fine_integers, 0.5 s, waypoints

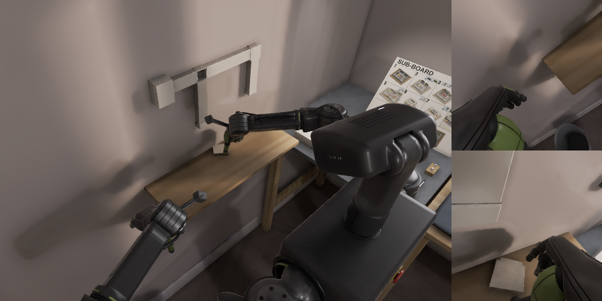R 634 -217 917, 15 13 -98, 63 -78 0, 41, tips 15 8 124, 15 86 125, 6 43 74, -10 41 66, -21 39 60. L 420 228 997, 0 0 -100, -100 0 0, 96, tips 15 12 123, 21 -106 124, 4 -106 125, -13 -107 122, -28 -104 102. Base. Camera -69 434 1769, 54 -50 -68, -67 -74 1
63418,-21719,91707,-28804,-10206,-2928,4149,1489,798,12395,1510,8559,12507,628,4337,7415,-967,4063,6612,-2131,3922,5975,41995,22773,99725,22207,-22203,-26,9600,1507,1198,12309,2112,-10564,12424,395,-10618,12530,-1256,-10691,12154,-2812,-10440,10220,0,0,0

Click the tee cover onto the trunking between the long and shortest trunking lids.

63696,-21778,91211,-28809,-10247,-2937,4140,1493,822,12397,1513,8551,12507,629,4342,7382,-977,4108,6533,-2111,3924,5985,41989,22781,99726,22207,-22204,-23,9600,1505,1197,12309,2112,-10564,12424,394,-10618,12530,-1257,-10691,12154,-2813,-10440,10221,3,-6,2
